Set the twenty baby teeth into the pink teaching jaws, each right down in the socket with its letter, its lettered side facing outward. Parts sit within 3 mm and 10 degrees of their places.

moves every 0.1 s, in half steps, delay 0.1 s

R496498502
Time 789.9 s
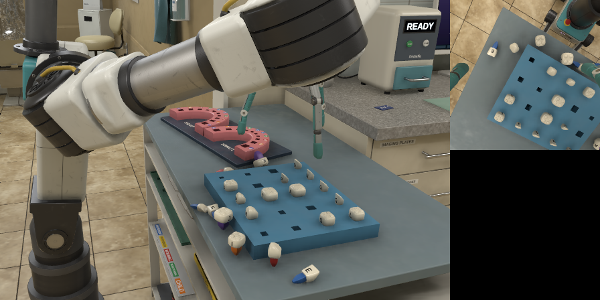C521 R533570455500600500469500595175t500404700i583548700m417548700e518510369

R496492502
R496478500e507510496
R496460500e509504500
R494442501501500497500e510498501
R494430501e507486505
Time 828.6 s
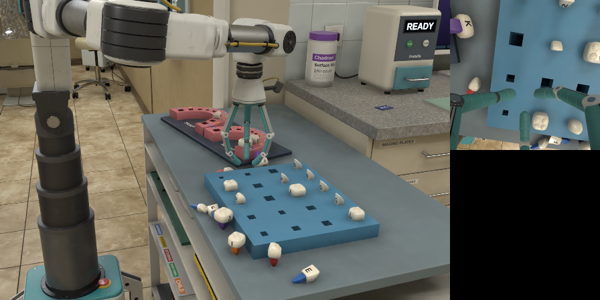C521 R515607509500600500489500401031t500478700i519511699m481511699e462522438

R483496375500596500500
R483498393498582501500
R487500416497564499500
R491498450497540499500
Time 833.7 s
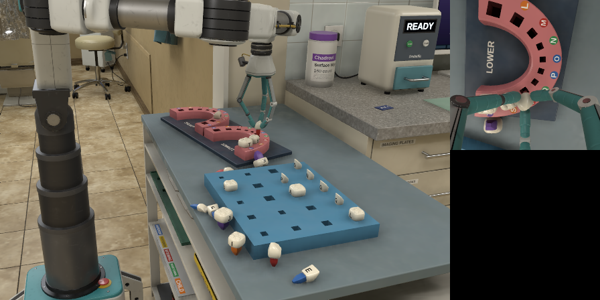C521 R527606578501600499599500516017t500486699i513507699m487508699e499522495

hold
R496514502
R498532501501500502500
R497546499
R497546499t500509497i490493496m510492496
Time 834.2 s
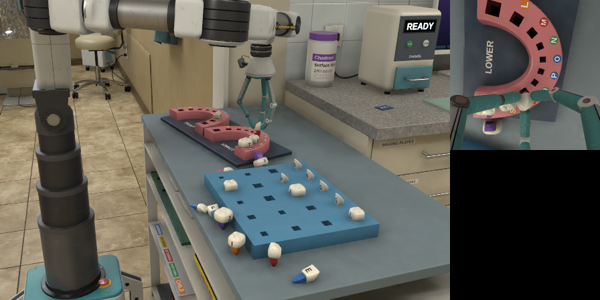C521 R527608578501600500599499516017t500486699i513507699m487508699e499523495

R497532499t500503499i497498499m503497499
R496520502t500499500i501500500m500501500
Rt500499500i501501500m499501500
Rt500498500i502501500m499501500
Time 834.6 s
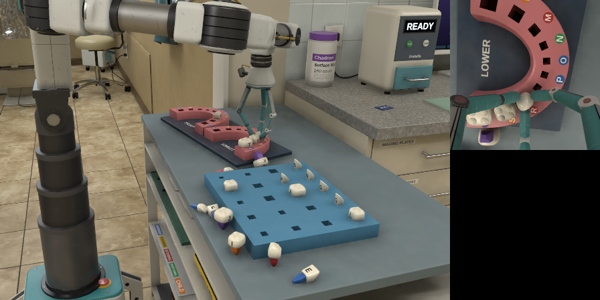C521 R527614578500600500599500516019t500485699i514508699m486508699e499527495

Rt500498500i502501500m498501500
Rt500493500i505503500m495503500
Rm495502500
Rm497501500
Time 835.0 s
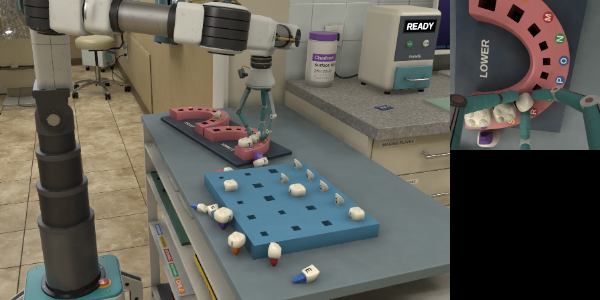C521 R527615578500600500599500516025t500482699i517509699m483510699e499527495

hold
R498484501
R499458498
R509444475500504500500
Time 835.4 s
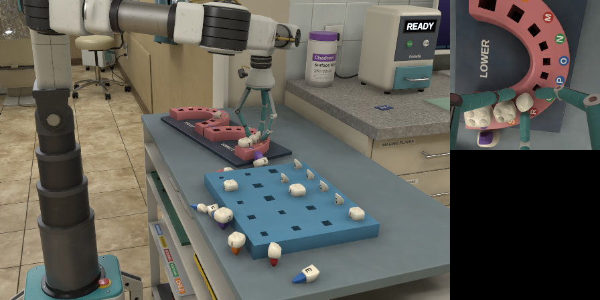C521 R527615578500600500599500516033t500477699i520511699m480511699e499527495

R528450435500512500500e488472440
R548468390500518500500
R561484360500524500500t500504499i495497499m506497499
R568492348500526500500t500501500i499500500m501499500
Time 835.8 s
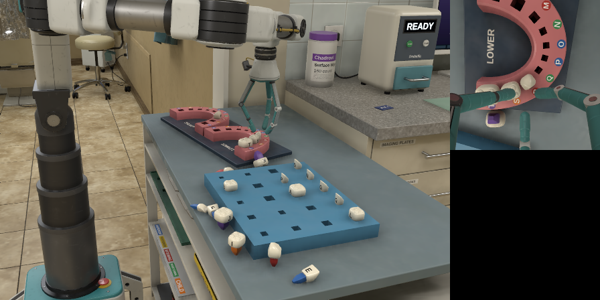C521 R531607567500600500599500510033t500477699i520511699m480511699e496522484

R568494343500526500500t500502500i498499500m502499500
R570496342498526501500t500506499i493496498m507496498
R570496342497526499500t500501500i499499500m502499500
R570498342497526499500t500499501i502501501m498501501e459498429
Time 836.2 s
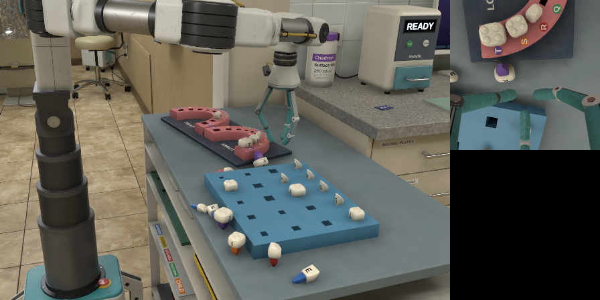C521 R542607542500600500600500496020t500483698i514508698m486508698e490523469

R570498342499528498500e465496439
R569498345499526498500
R566496349499526498500
R559496368499522498500
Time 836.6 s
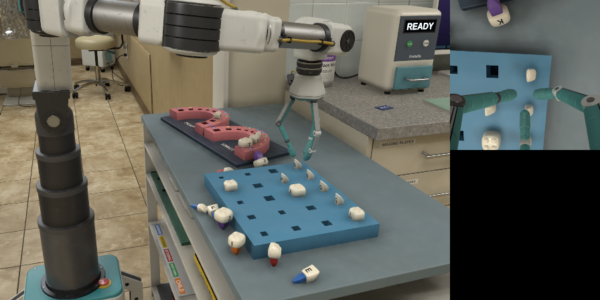C521 R553607517500600500598500481028t500480700i518510699m482510699e484522460

R544498397500518500500
R528500430
R514500463
hold
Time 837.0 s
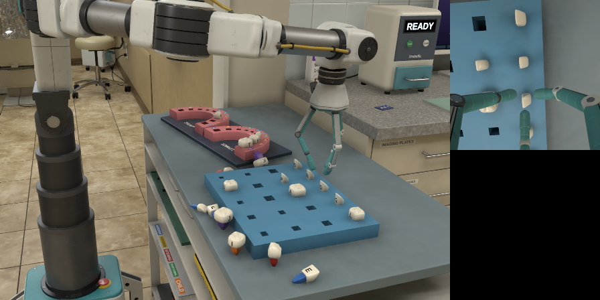C521 R560607501500600501596501473028t500480700i518510699m482510699e482523458

R500498496499502498500
hold
hold
R496516502
